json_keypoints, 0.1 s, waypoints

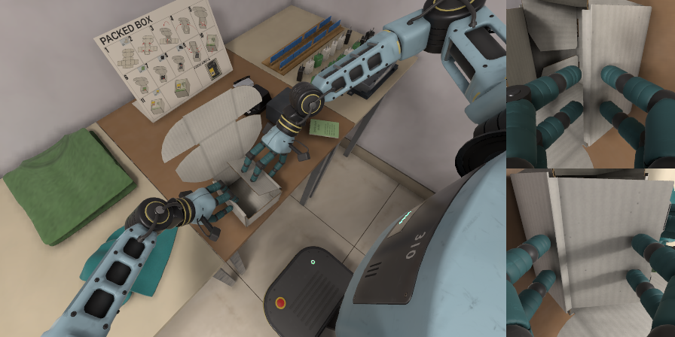R 424 -40 110, 6 66 -75, 6 75 66, 68, tips 19 -42 131, 19 43 131, -19 42 131, -19 -42 131. L 433 74 90, -6 -72 -69, 5 69 -73, 16, tips 19 16 131, 19 -16 131, -19 -15 131, -19 17 131. Base. Camera 209 185 654, 37 -35 -86, -72 -70 -2
{"right": {"points": [416.7, -118.2, 200.8, 420.7, -72.7, 81.4, 426.4, -6.6, 139.3], "thumb": [18.6, -41.7, 130.8], "index": [18.6, 42.6, 130.8], "middle": [-18.6, 42.5, 130.9], "ring": [-18.6, -42.4, 131.3]}, "left": {"points": [440.7, 160.9, 172.7, 433.9, 86.3, 77.3, 432.0, 61.9, 103.1], "thumb": [18.7, 16.3, 131.3], "index": [18.6, -15.5, 130.7], "middle": [-18.6, -14.9, 130.6], "ring": [-18.6, 16.6, 130.9]}, "base": [0.0, 0.0, 0.000]}

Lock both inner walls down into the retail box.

{"right": {"points": [418.8, -103.5, 204.9, 422.0, -71.5, 81.2, 428.0, 0.7, 131.5], "thumb": [18.6, -41.0, 130.8], "index": [18.6, 43.2, 130.8], "middle": [-18.6, 43.6, 130.9], "ring": [-18.6, -42.6, 131.3]}, "left": {"points": [441.9, 181.5, 143.1, 435.1, 87.1, 67.4, 433.7, 69.6, 97.0], "thumb": [18.7, 16.1, 131.2], "index": [18.6, -14.6, 131.4], "middle": [-18.6, -15.9, 130.6], "ring": [-18.6, 16.6, 130.8]}, "base": [0.0, -0.1, -0.001]}
